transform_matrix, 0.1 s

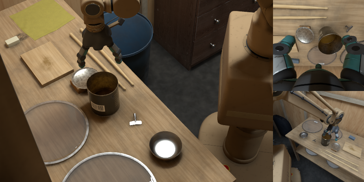R 608 168 208, -1 0 -100, -29 96 1, 122, tips 0 -71 119, 62 36 120, -62 36 120. Camera 303 1095 1177, 12 -62 -77, -99 -16 -2
matrix: -0.958 -0.288 -0.008 0.608 -0.288 0.958 0.003 0.168 0.007 0.006 -1.000 0.208; gripper: 0.122; thumb: 0.000 -0.071 0.119; index: 0.062 0.036 0.120; middle: -0.062 0.036 0.120

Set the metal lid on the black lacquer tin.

matrix: -0.947 -0.321 -0.001 0.651 -0.321 0.947 0.000 0.147 0.001 0.000 -1.000 0.188; thumb: 0.000 -0.072 0.120; middle: -0.062 0.035 0.120
